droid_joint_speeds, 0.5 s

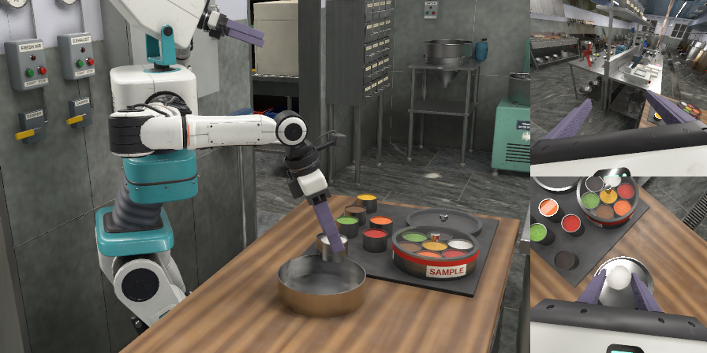R joints 70 115 -71 107 -83 68 3, 328 -598 117, 34 -5 -94, -16 -99 0, 56. L joints 82 65 -15 134 -94 91 58, 415 231 454, 87 -34 -35, -26 -93 27, 128. Torso joints 346. Base. Camera -122 -1672 637, 26 91 -31, 96 -28 -3

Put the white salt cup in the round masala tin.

[-0.01, 0.09, -0.10, -0.01, 0.00, -0.11, 0.00, 0.64, 0.00, 0.00, 0.00, 0.00, 0.00, 0.00, 0.00, 0.00, 0.000, 0.000, 0.000, 0.000]
